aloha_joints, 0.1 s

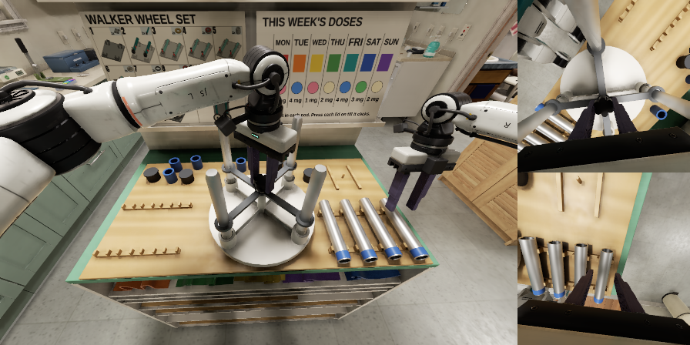R joints 99 60 -107 82 -79 96 20, 437 -416 78, -26 0 -97, 0 -100 0, 50. L joints 95 5 -85 77 -87 97 -151, 470 -28 154, 0 0 -100, 69 73 0, 38. Torso joints 384. Base. Head -3 44. Camera 152 -4 497, 72 -3 -69, -5 -100 0
[1.654, 0.087, -1.475, 1.336, -1.515, 1.691, -2.643, 0.30, 1.725, 1.052, -1.862, 1.429, -1.383, 1.676, 0.357, 0.39, 0.384, 0.000, 0.000, 0.000, -0.048, 0.766]

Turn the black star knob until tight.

[1.651, 0.087, -1.472, 1.337, -1.519, 1.694, -2.878, 0.42, 1.725, 1.052, -1.862, 1.429, -1.383, 1.676, 0.357, 0.39, 0.384, 0.000, 0.000, 0.000, -0.050, 0.763]
